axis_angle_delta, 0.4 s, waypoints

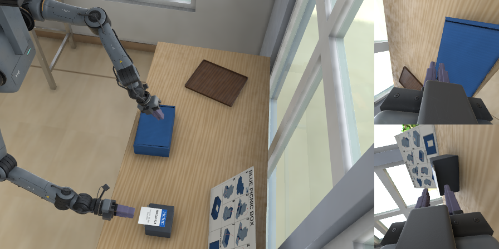R 599 -477 864, 99 -4 -15, -15 1 -99, 36. L 668 -31 971, 50 -1 -87, -87 1 -50, 8. Base. Camera 820 -1009 2324, -1 57 -82, 100 8 4

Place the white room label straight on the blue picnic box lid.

right position: 3.9 -0.1 -0.7; rotation: -0.25 -0.97 0.00 1.0
left position: 0.0 0.0 0.0; rotation: -0.69 0.57 -0.45 0.1; gripper: 0.9
base: 0.0 0.0 0.0
